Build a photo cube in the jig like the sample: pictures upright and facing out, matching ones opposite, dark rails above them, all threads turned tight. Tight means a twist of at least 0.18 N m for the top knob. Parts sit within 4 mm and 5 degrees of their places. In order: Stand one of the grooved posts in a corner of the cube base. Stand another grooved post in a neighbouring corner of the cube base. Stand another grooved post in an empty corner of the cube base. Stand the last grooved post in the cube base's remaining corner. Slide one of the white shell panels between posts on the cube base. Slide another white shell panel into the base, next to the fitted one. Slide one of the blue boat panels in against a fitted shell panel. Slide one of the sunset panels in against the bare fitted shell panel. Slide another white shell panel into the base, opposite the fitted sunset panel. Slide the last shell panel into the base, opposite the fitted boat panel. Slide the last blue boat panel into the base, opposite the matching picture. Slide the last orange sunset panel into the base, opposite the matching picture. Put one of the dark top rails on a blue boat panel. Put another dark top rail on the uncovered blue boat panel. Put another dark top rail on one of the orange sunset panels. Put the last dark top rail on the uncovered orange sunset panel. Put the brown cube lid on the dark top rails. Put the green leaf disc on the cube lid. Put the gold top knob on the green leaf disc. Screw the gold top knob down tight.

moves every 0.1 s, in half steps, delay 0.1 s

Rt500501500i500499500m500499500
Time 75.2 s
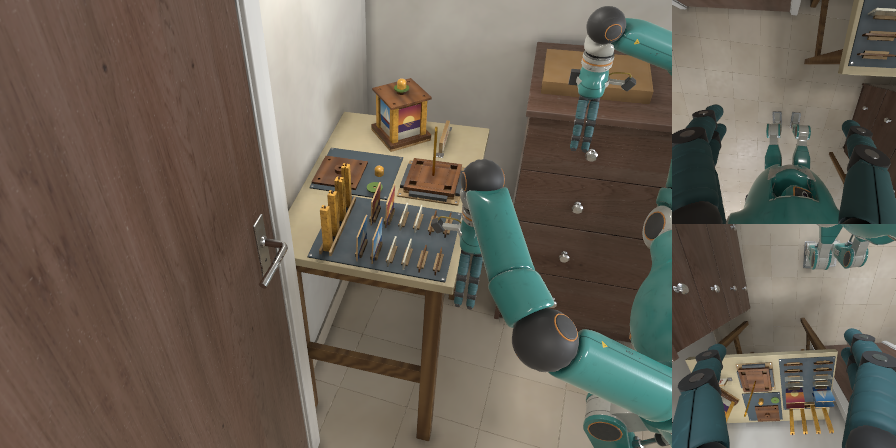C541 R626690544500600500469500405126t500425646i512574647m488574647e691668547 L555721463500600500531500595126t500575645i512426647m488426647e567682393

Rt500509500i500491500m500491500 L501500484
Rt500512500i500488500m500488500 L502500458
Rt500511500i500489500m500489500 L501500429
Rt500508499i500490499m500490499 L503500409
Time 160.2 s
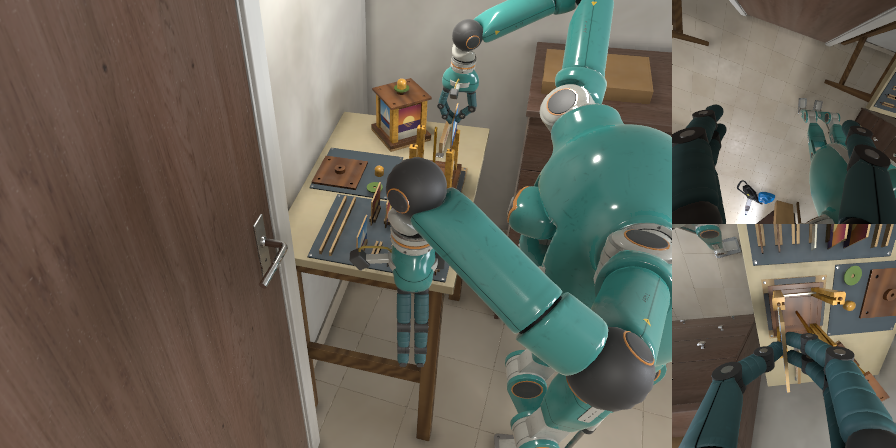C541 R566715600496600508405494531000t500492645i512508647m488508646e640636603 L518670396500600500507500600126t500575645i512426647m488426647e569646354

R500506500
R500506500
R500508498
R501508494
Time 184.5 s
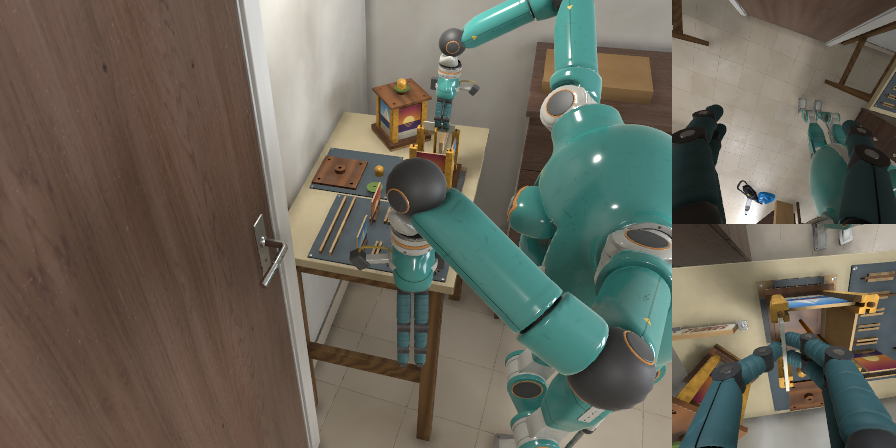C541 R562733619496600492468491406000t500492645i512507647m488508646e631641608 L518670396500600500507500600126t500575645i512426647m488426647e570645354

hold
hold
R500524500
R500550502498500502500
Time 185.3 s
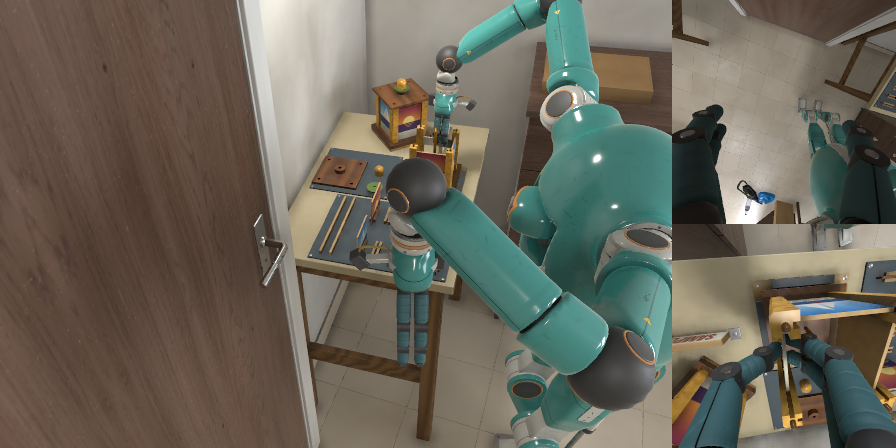C541 R562747619497599490468489406000t500492645i512507647m488508646e625645611 L518670396500600500507500600126t500575645i512426647m488426647e570645354

R500558500
R500546500
R502536500
R502526500
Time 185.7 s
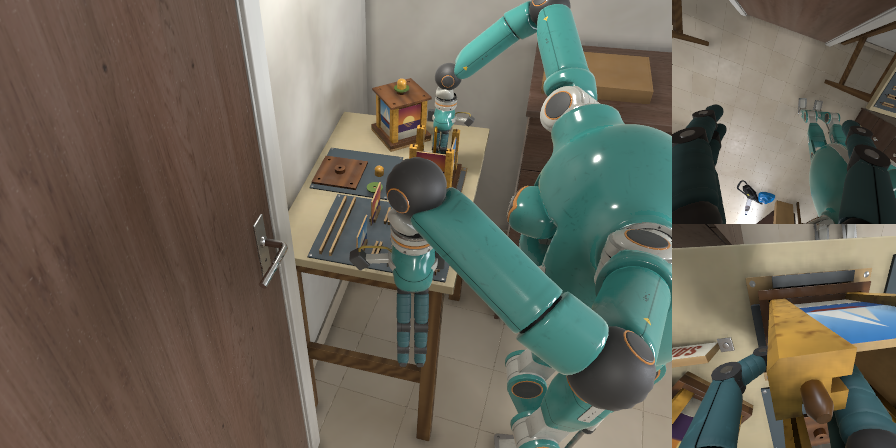C541 R562759619497599490468489406000t500492645i512507647m488508646e620650614 L518670396500600500507500600126t500575645i512426647m488426647e570645354

R500514500
R500506500
hold
hold
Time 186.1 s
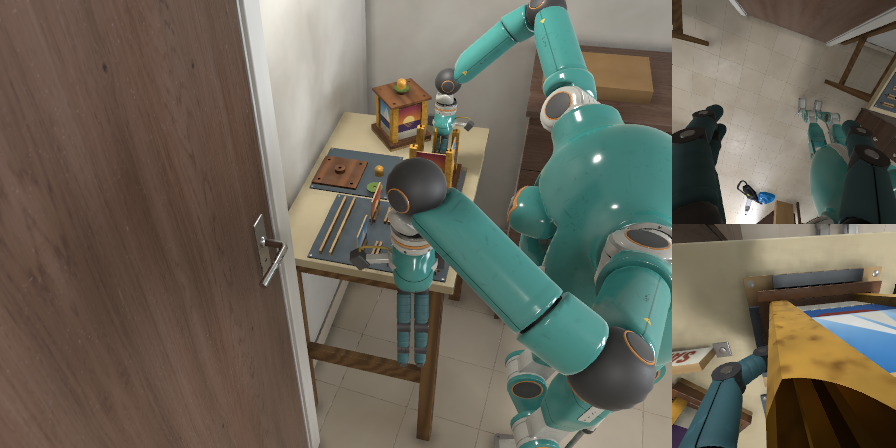C541 R562762619496599490468489406000t500492645i512507647m488508646e618652614 L518670396500600500507500600126t500575645i512426647m488426647e570645354

Rt500509496i500492497m500493497
Rt500503499i500497499m500498499
Rt500499500i500501500m500501500
Rt500498500i500502500m500502500
Rt500497500i500503500m500503500
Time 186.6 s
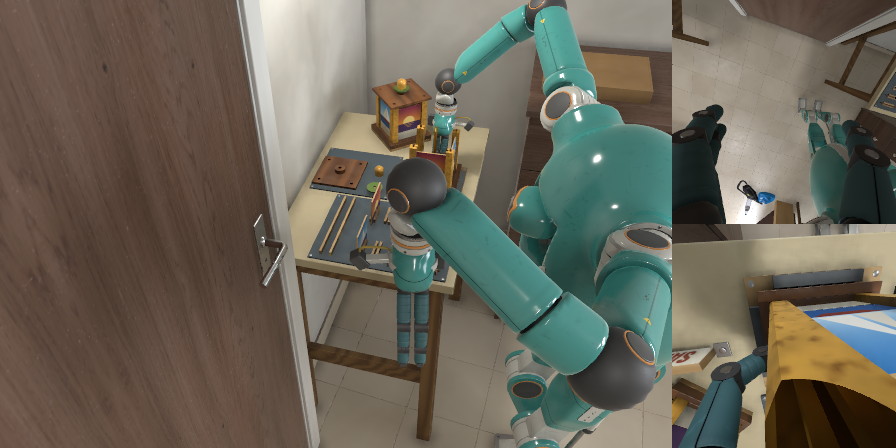C541 R562761619496599490468489406002t500490646i512508647m488509647e618652614 L518670396500600500507500600126t500575645i512426647m488426647e570645354

Rt500496500i500504500m500504500
Rt500495500i500506500m500505500
hold
hold
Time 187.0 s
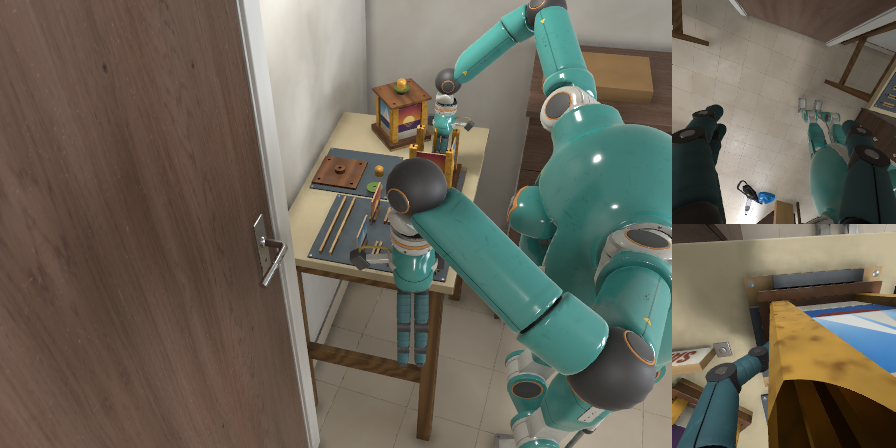C541 R563761619496599490468489406010t500486646i512513647m488513646e618652614 L518670396500600500507500600126t500575645i512426647m488426647e570645354

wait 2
Rm500503501
hold
R500500500
R500494500i500500499m500503500
R500472500
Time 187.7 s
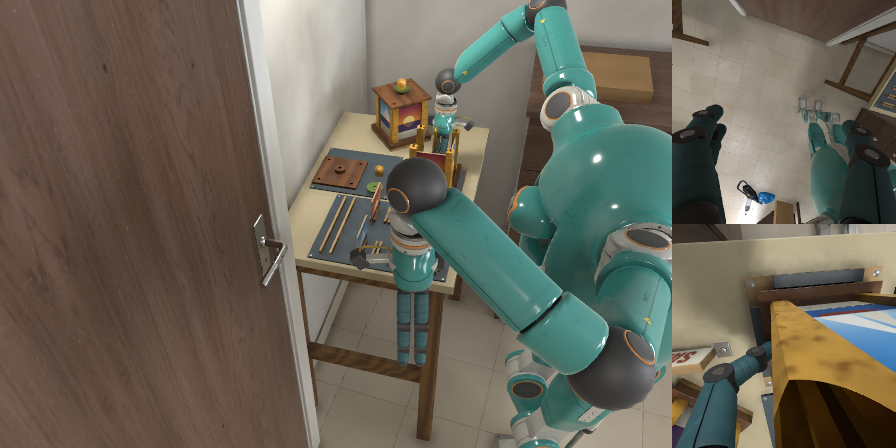C541 R563762619496599490468489406014t500484646i512515647m488514647e618652614 L518670396500600500507500600126t500575645i512426647m488426647e570645354

R500446500
R500426498e535474488
R500416498
R498412500
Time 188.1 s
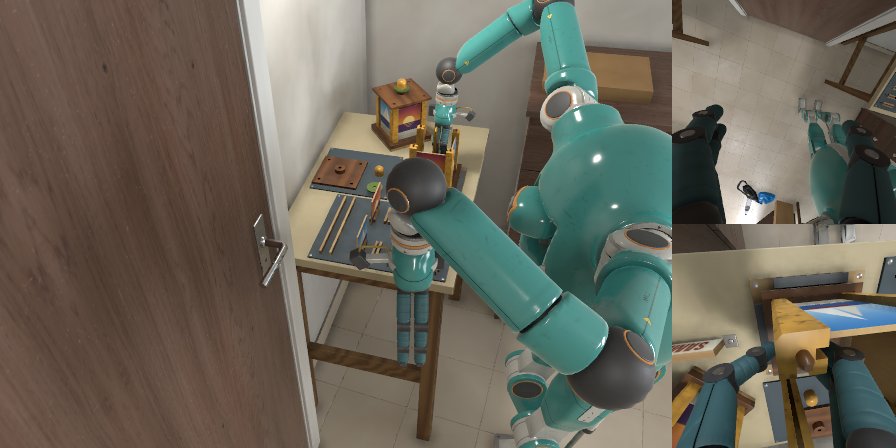C541 R563751619496599490468489406014t500484646i512515646m488515647e623648613 L518670396500600500507500600126t500575645i512426647m488426647e570645354

R502414500
R504418499
R512424500m500500499
R524424502500494500500m500499500
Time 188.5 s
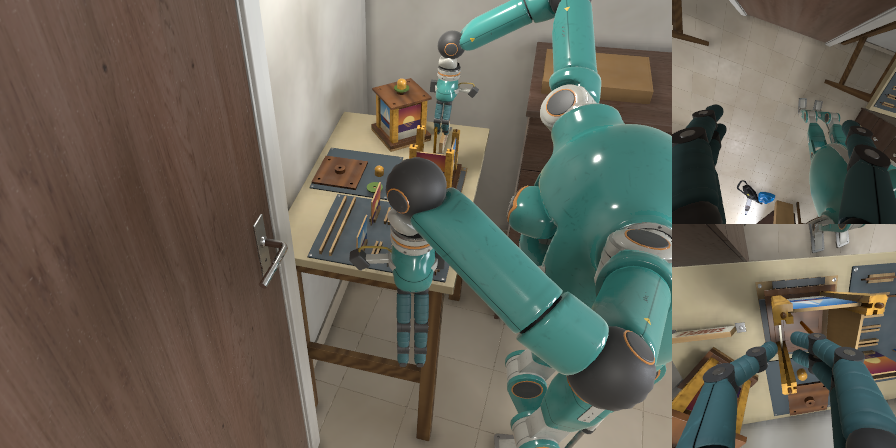C541 R563731619496599490468489406015t500484646i512515646m488517647e632641608 L518670396500600500507500600126t500575645i512426647m488426647e570645354

R532422502500486500500e545482476
R526438491500484500500m500499500e536488482
R513462476502484500500m500499500e523494488
R490484453502478500500
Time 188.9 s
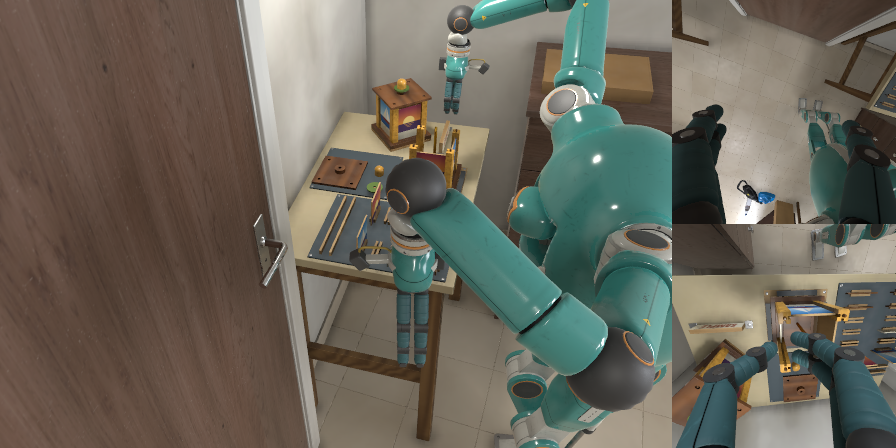C541 R568718619497599490475490404014t500484646i512515646m488516647e639638604 L518670396500600500507500600126t500575645i512426647m488426647e569646354

R473504430502470498500
R456518410502460500500
R447532401502452500500
R444540398504446501500
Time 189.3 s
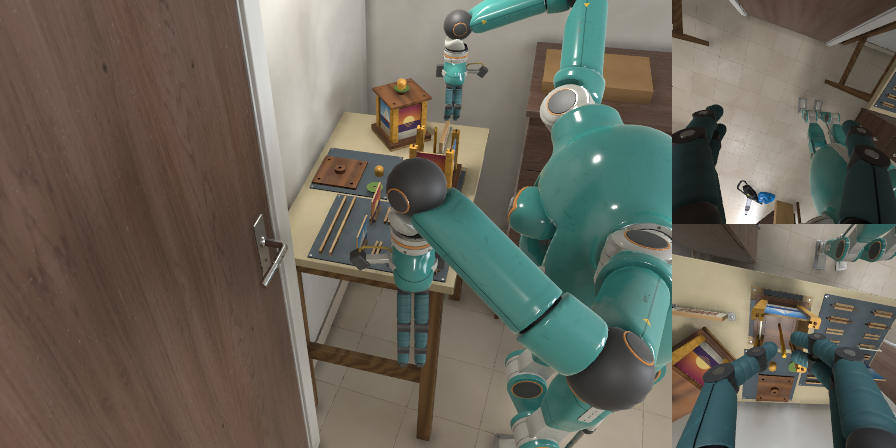C541 R563717605498600491497491400014t500484646i512515646m488515647e636639606 L518670396500600500507500600126t500575645i512426647m488426647e569646354

R442544397504442501500
R440546399502440500500
R439548403502440500500
R441550403500438500500
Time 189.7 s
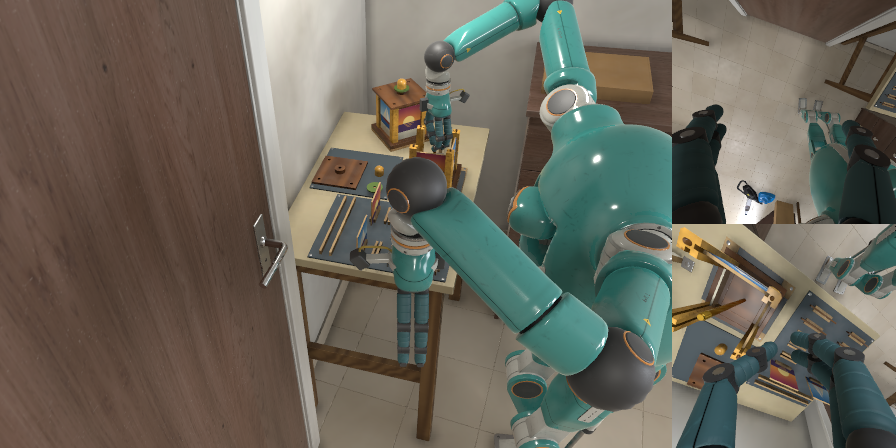C541 R551726583502600494538494408014t500484646i512515646m488515647e617649613 L518670396500600500507500600126t500575645i512426647m488426647e569646354

R441550403500440500500e376574497
R441552403500442500500
R441554403502444500500
R442560408500450498500
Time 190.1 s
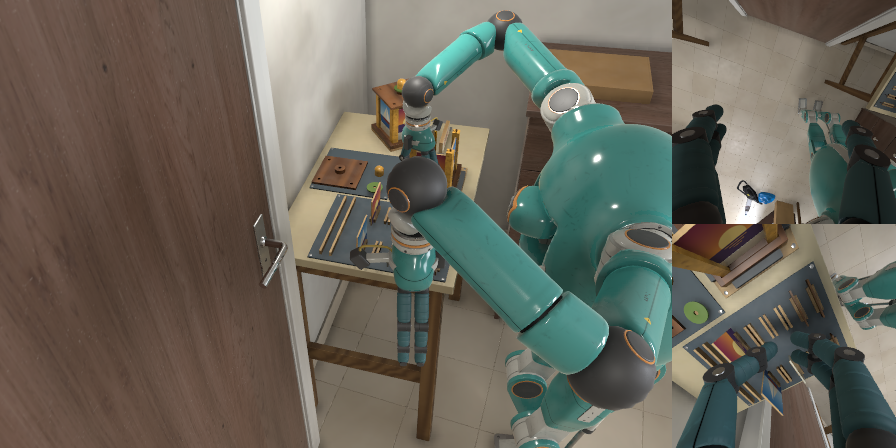C541 R538737562504600496575494434014t500484646i512515646m488515647e591665613 L518669396499600500507500600126t500575645i512426647m488426647e570645354

R442560410500454500500
R447566415500460500500
R455570424500470500500
R471562450498484500500
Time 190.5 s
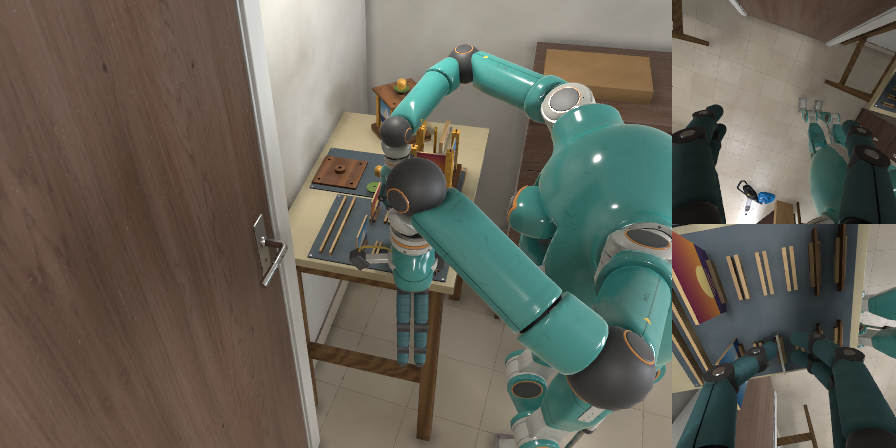C541 R526751543507600498593493463014t500484646i512515646m488515647e568681602 L518670396500600500507500600126t500575645i512426647m488426647e570645354

R484550475498494502500
R494530491
R498512498
R500502500
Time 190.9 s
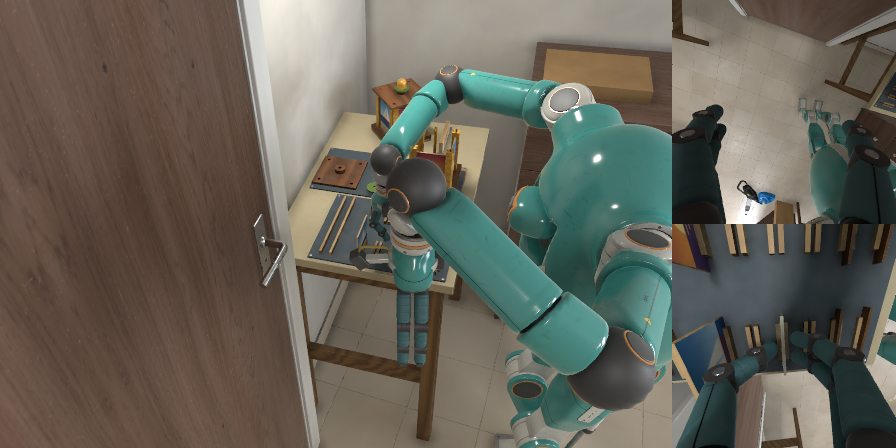C541 R522761536507600498595492471014t500484646i512515646m488515647e562689596 L518670396500600500507500600126t500575645i512426647m488426647e570645354

hold
hold
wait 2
R502512500
R502526498e496506497
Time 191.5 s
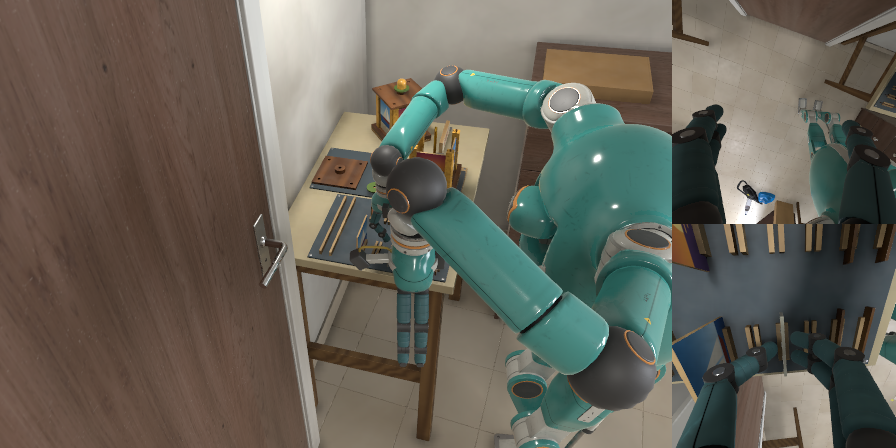C541 R522762536507600498595493470014t500484646i512515646m488515647e562689596 L518670396500600500507500600126t500575645i512426647m488426647e570645354

R502532498
R500526500
R500514500
hold
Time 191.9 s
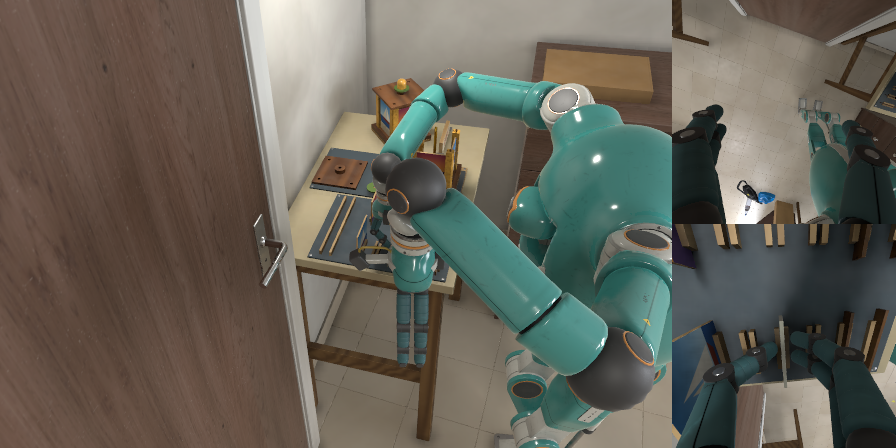C541 R522767535507600498595493470014t500484646i512515646m488515647e561691595 L518670396500600500507500600126t500575645i512426647m488426647e569646354

hold
hold
Rt500505500i500496500m500495500
hold
Rt500505500i500496500m500495500
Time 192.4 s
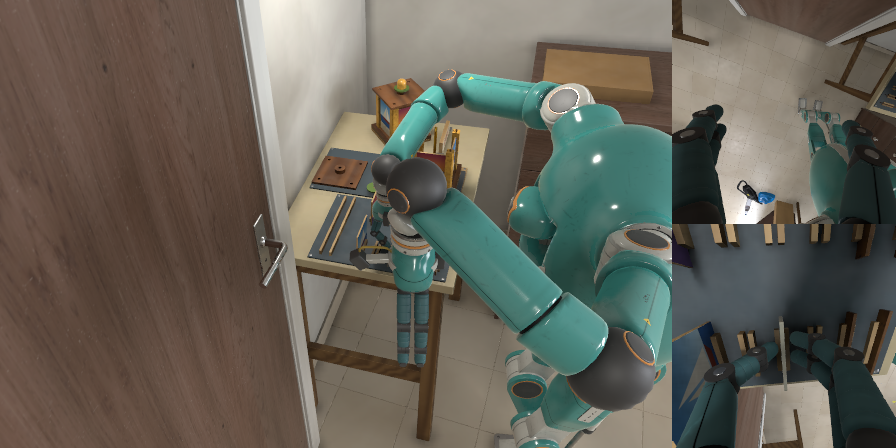C541 R522768535507600497595493470010t500486646i512514646m488513647e561691595 L518670396500600500507500600126t500575645i512426647m488426647e569645354

Rt500505500i500496500m500495500
Rt500505500i500496500m500495500
Rt500505500i500496500m500495500
Rt500500499i500495500m500500499
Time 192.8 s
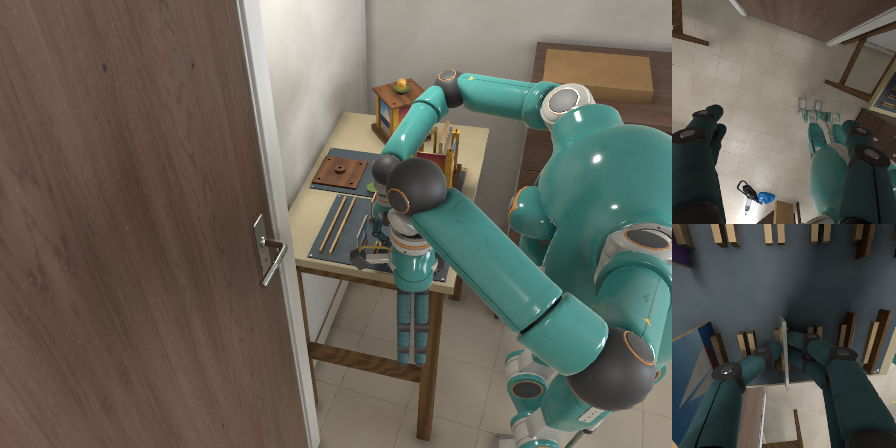C541 R522768535507600497595493470002t500491646i512510647m488509647e561691595 L518670396500600500507500600126t500575645i512426647m488426647e569645354

Rt500504498i500498499m500496498
Rt500509496i500495498m500493497
Rt500515493i500493496m500490496
Ri500492496m500490496
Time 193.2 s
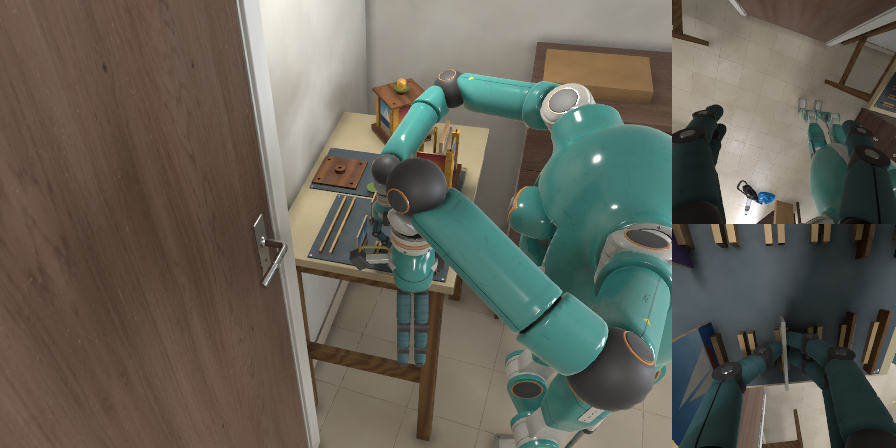C541 R522768535507600498595493470000t500492646i512508647m488508647e561691595 L518670396500600500507500600126t500575645i512426647m488426647e569645354

Ri500491496m500489496
hold
hold
R502478502
R503454507
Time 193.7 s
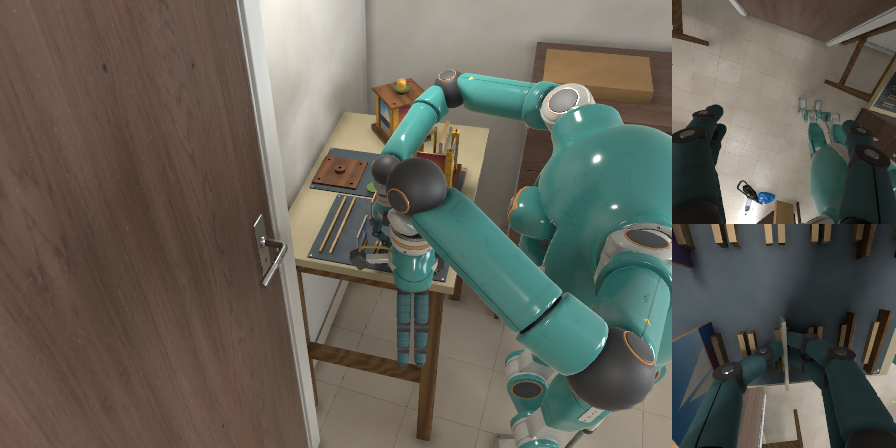C541 R522768535507600498595493470000t500492645i512508646m488508647e561691595 L518670396500600500507500600126t500575645i512426647m488426647e569645354

R506430523
R512418543
R520414565
R526420580498500498500
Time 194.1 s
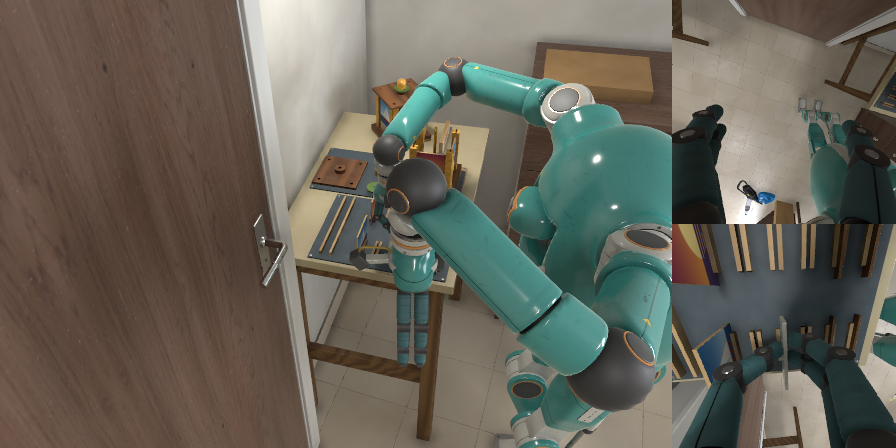C541 R523754540506600498595493470000t500492645i512508646m488508647e565683600 L518670396500600500507500600126t500575645i512426647m488426647e569645354

R526424588496500497500
R527428593496500497500
R529434597497500495500
R530438599497500495500
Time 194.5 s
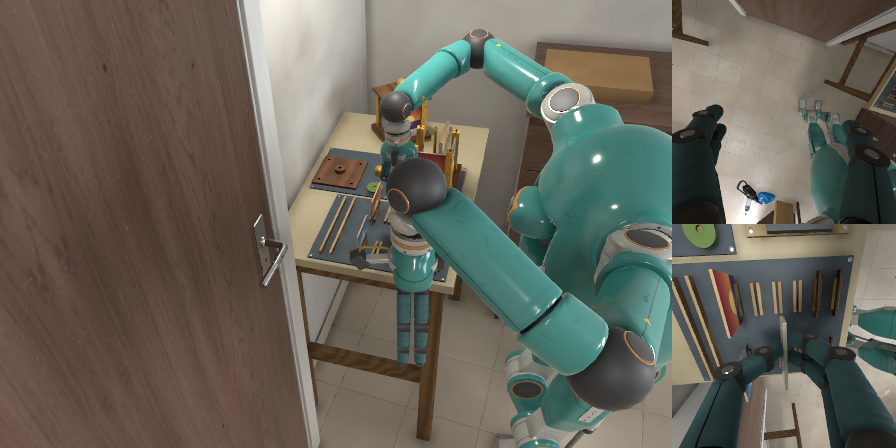C541 R530736561508600495595491471000t500492645i512508646m488508647e585668612 L518670396500600500507500600126t500575645i512426647m488426647e569645354

R530444601496500497500
R529450603496500497500
R529456607496502497500
R530464609496502497500
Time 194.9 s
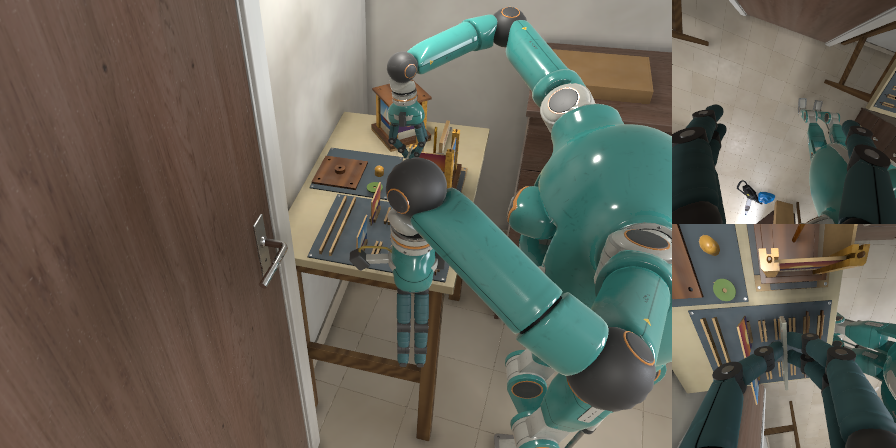C541 R536724583510599492595488471000t500492645i512508646m488508647e602658615 L518670396500600500507500600126t500575645i512426647m488426647e569645354

R530478611
R530492609498500498500
R523510592
R518526568
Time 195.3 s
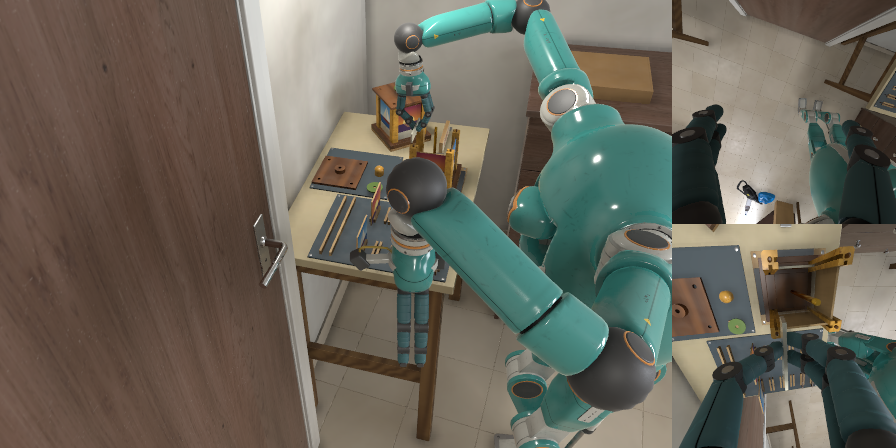C541 R542720604511599490594487470000t500492645i512508646m488508647e610654615 L518670396500600500507500600126t500575645i512426647m488426647e569645354

R511538541500498500500
R505540517
R499526504
R500510502
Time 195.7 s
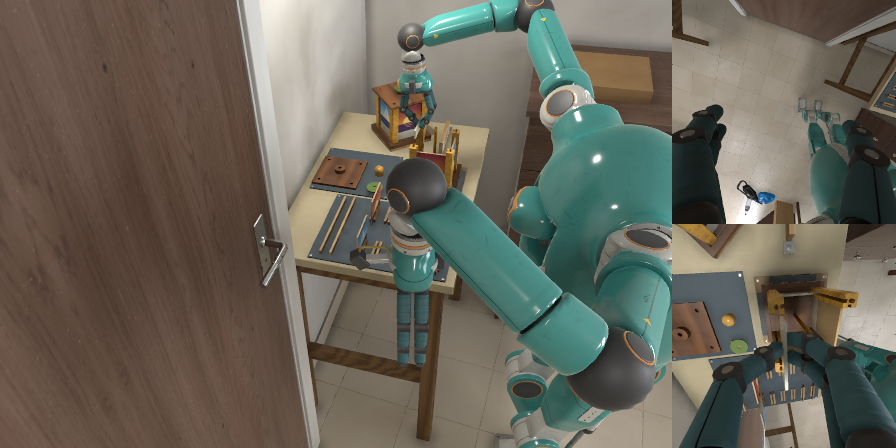C541 R545727614511599489595486471000t500492645i512508646m488508647e611654615 L518670396500600500507500600126t500575645i512426647m488426647e569645354

R500502500
hold
hold
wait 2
R496504499
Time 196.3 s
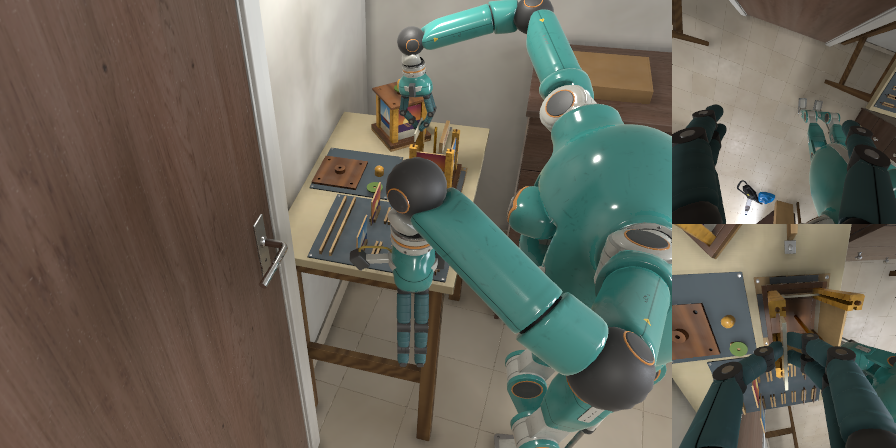C541 R545729614511599490595486471000t500492645i512508646m488508647e611654615 L518670396500600500507500600126t500575645i512426647m488426647e569645354

R494508499
R496508499
R498506500
R500506500
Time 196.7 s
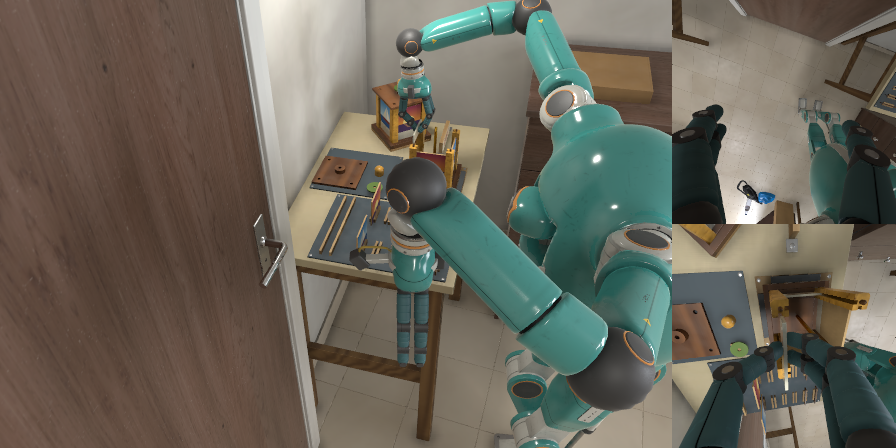C541 R544730614511599490595486471000t500492645i512508646m488508647e610655615 L518670396500600500507500600126t500575645i512426647m488426647e569645354

R500506500
R502504502
R503504505
R503504505
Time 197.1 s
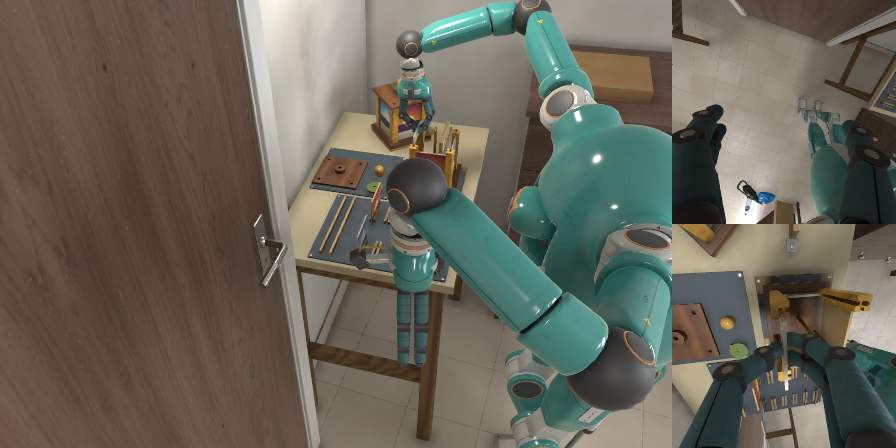C541 R544731614511599490595486471000t500492645i512508646m488508647e610655615 L518670396500600500507500600126t500575645i512426647m488426647e569645354

R502506500
R500506498502500498500
R498506498504498499500
R496506497506498499500
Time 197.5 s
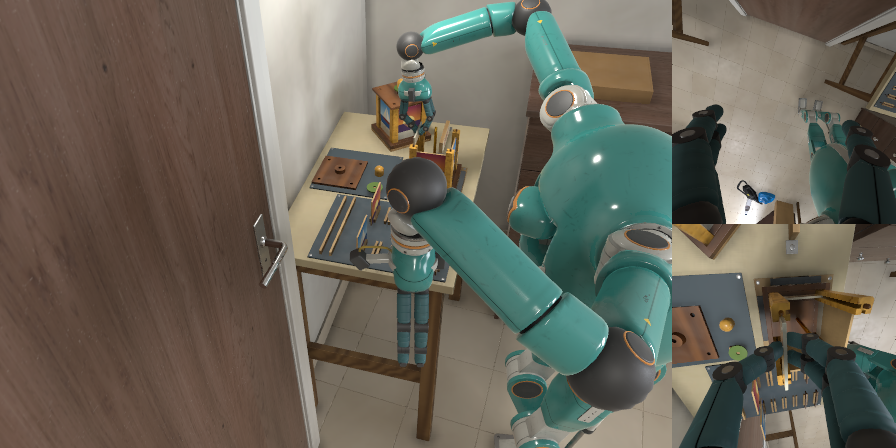C541 R544732615512599491595486471000t500492645i512508646m488508647e610656615 L518670396500600500507500600126t500575645i512426647m488426647e569645354

R498504498507498497500
R498502498
hold
R500500500
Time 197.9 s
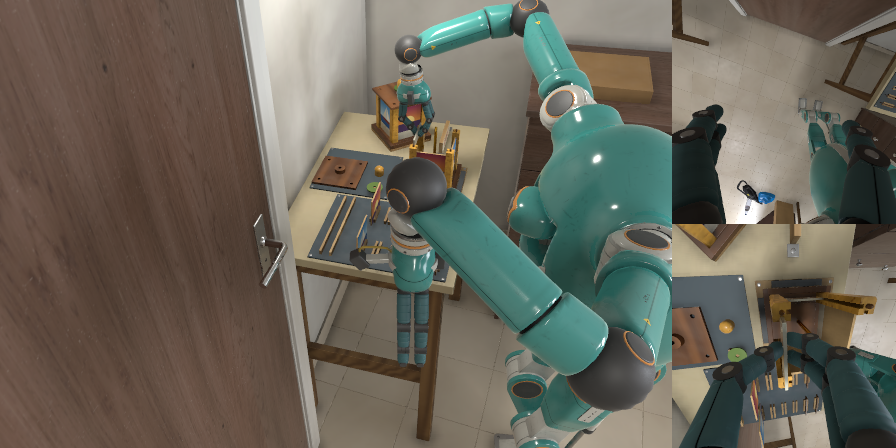C541 R544733614513599494595486472000t500492645i512508646m488508647e609657615 L518670396500600500507500600126t500575645i512426647m488426647e569645354

hold
R500504500
R500524500
R500548500498500498500
R500562500
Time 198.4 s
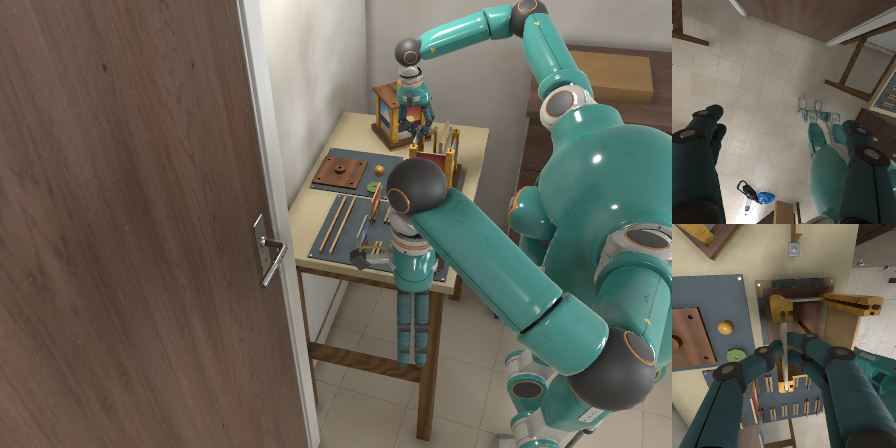C541 R544736614513599494595486472000t500492645i512508646m488508647e609657615 L518670396500600500507500600126t500575645i512426647m488426647e569645354

R500568500498500498500
R500568502e479524502
R500566502e482518501
R500556500
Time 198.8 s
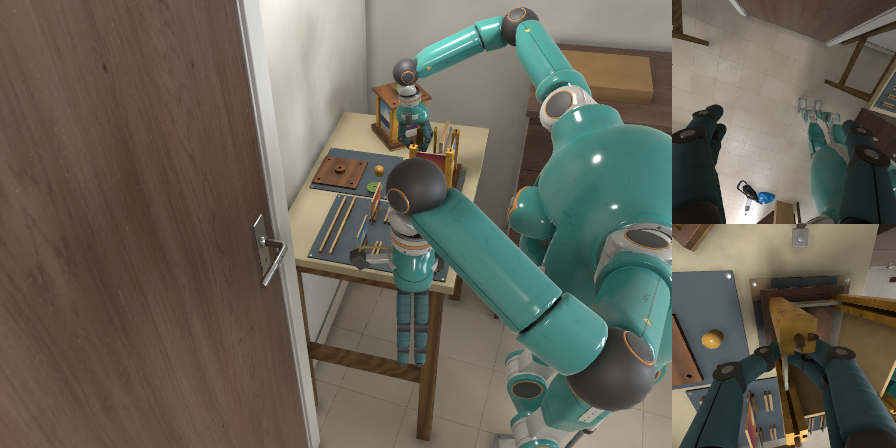C541 R544751614515599493595483472000t500492645i512508646m488508647e605663616 L518670396500600500507500600126t500575645i512426647m488426647e569646354

R500546500t500512495i500491496m500489495
R502536500
R500528500
R500516500
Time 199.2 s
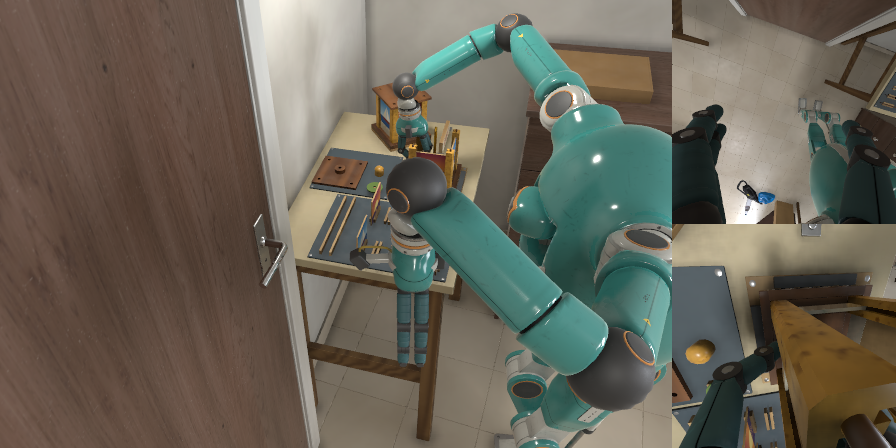C541 R544760614515599493595484472000t500492646i512508646m488508647e602666616 L518670396500600500507500600126t500575645i512426647m488426647e569646354

hold
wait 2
Rt500509496i500493497m500492496
Rt500503499i500498499m500497499
Rt500499500i500501500m500501500
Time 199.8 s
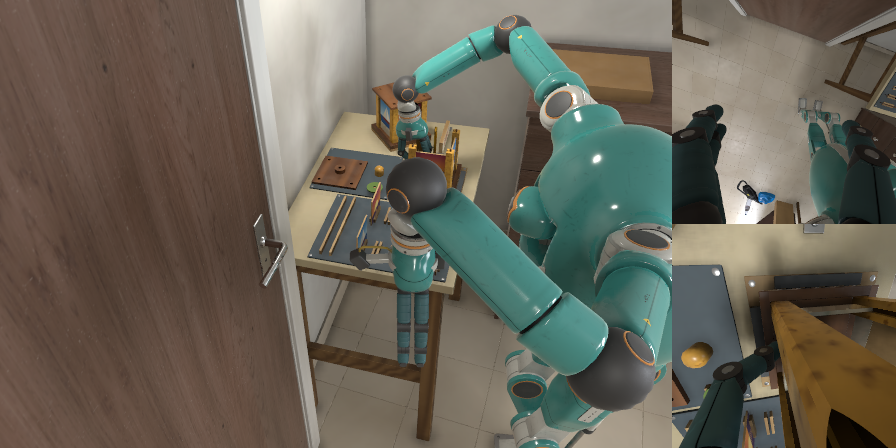C541 R544761614515599493595484472000t500492646i512508646m488508647e601667616 L518670396500600500507500600126t500575645i512426647m488426647e569646354

Rt500498500i500502500m500502500
Rt500497500i500503500m500503500
Rt500496500i500504500m500504500
Rt500494500i500506500m500505500
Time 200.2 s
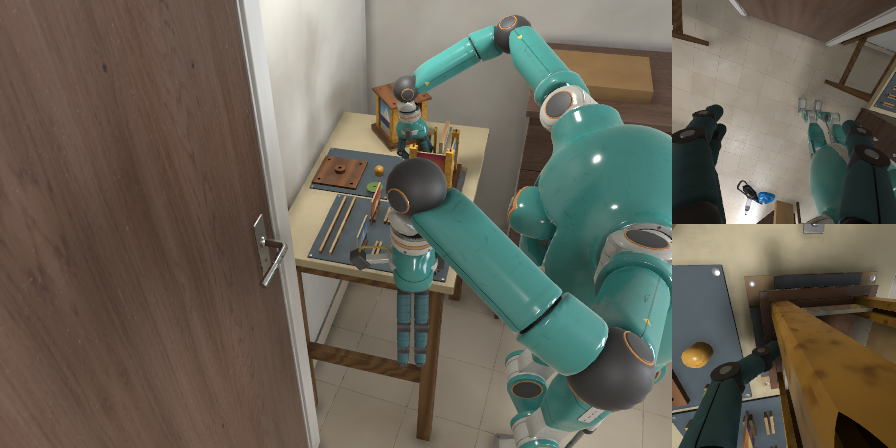C541 R544761614515599493595484472005t500489646i512511646m488511647e601667616 L518670396500600500507500600126t500575645i512426647m488426647e569646354

Ri500503500
Rt500497499
hold
hold
hold
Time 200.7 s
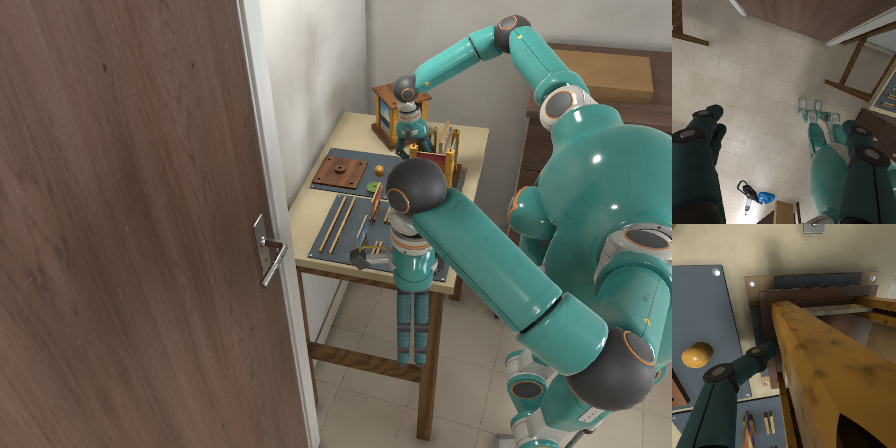C541 R544761614515599493595484472014t500484645i512515646m488515647e601667616 L518670396500600500507500600126t500575645i512426647m488426647e569646354

R498500500
hold
R498496500
R500472500
R500442500
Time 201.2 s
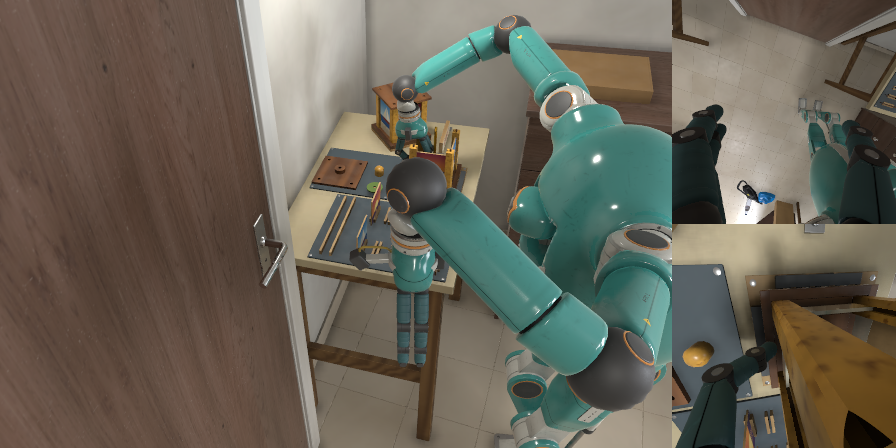C541 R544761614515599493595484472014t500484645i512515646m488515647e601667616 L518670396500600500507500600126t500575645i512426647m488426647e569646354

R500420500
R500412500
R500410498
R498412498
